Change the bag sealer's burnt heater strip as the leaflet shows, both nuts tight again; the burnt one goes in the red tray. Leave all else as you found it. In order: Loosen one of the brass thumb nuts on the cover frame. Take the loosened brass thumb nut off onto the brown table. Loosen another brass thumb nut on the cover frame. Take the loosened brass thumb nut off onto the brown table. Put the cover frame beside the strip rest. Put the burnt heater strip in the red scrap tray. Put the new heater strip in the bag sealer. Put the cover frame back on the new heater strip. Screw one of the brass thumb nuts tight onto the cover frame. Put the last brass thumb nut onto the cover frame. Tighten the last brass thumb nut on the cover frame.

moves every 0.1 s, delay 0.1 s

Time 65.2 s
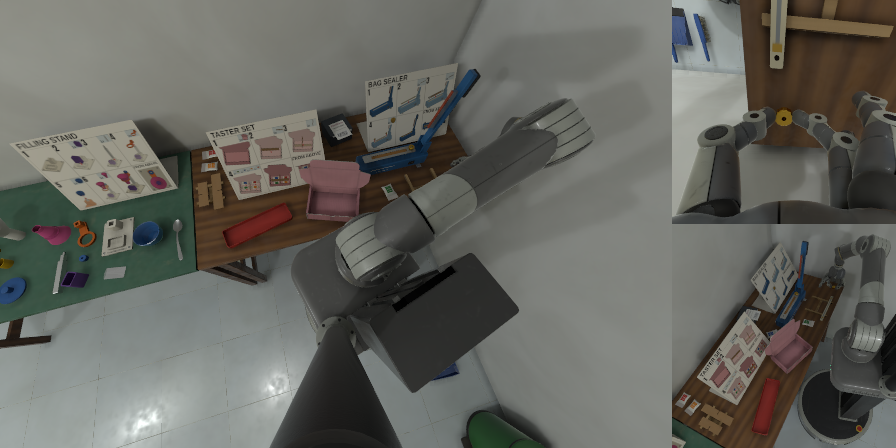C569 R649719390499600500473500596020t500477675i530594676m500520677r470595676e600589331

R499514500
R499506499
R499502500
hold
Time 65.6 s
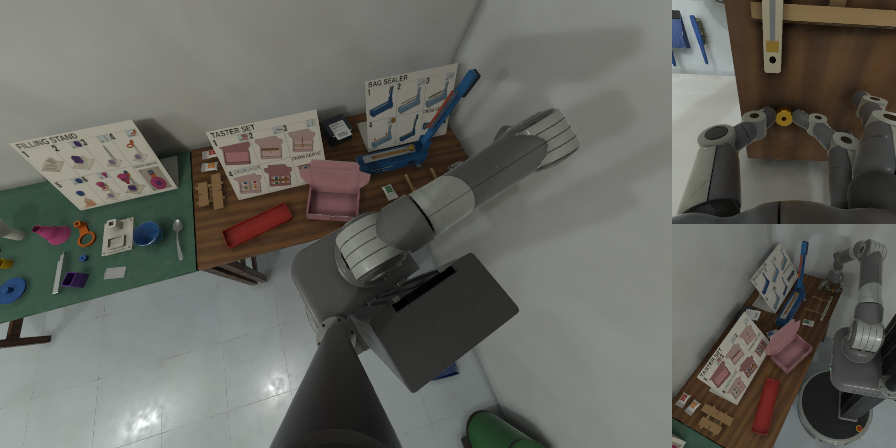C569 R649724390500600500474500596020t500477675i530594676m500520677r470595676e600592332

R500500500
Rt500508497m500488496
Rt500503499m500496499
Rt500499500m500501500
Rt500498500m500502500
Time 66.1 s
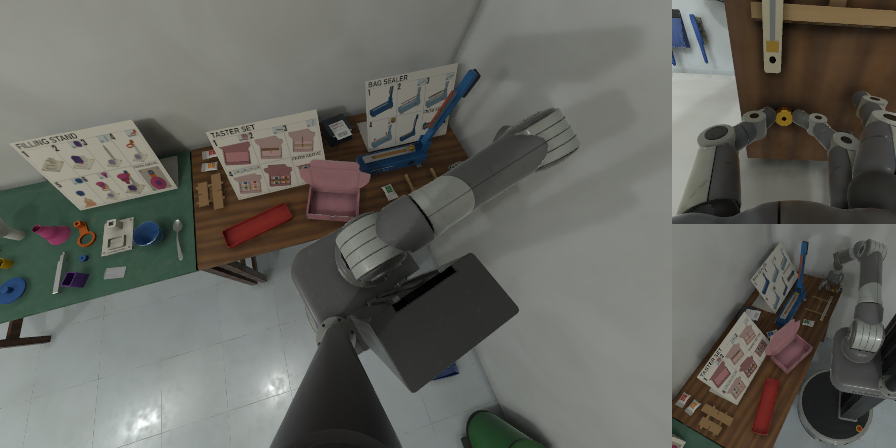C569 R649724390500600500473500596021t500477675i530594676m500522677r470595676e600592332

Rt500496500m500503499
Rt500495500m500503500
Rt500494500i500514493m500504500r500514492
Rt500493501i500520489r500517491
